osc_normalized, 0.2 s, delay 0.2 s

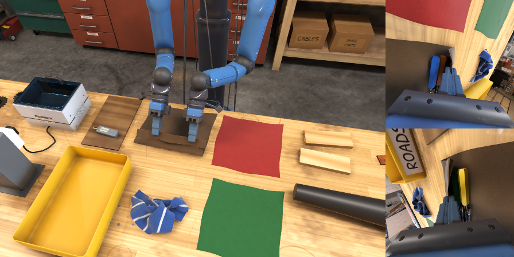R 537 -159 931, 66 -7 -75, -74 7 -66, 2. L 551 -8 931, 65 -6 -75, 75 -7 66, 2. Camera 1181 131 1799, -61 -13 -78, -16 99 -4

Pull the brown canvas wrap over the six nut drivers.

[0.000, 0.000, 0.000, 0.000, 0.000, 0.000, 1.00, 0.000, 0.000, 0.000, 0.000, 0.000, 0.000, 1.00]
